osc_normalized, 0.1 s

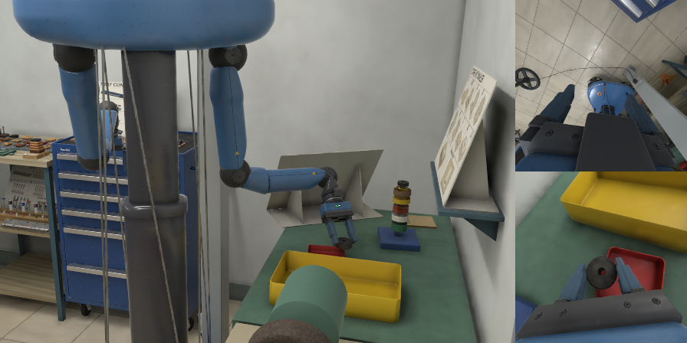R -6 -576 893, -68 -12 -73, -17 99 0, 52. L 523 199 998, 0 0 -100, 0 -100 0, 94. Base. Camera -1531 -89 1568, 95 -13 -28, -13 -99 2

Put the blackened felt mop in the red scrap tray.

[0.009, 0.086, 0.004, -0.006, -0.005, -0.095, -0.02, 0.000, 0.000, 0.000, 0.000, 0.000, 0.000, -1.00, 0.000, 0.000, 0.000]
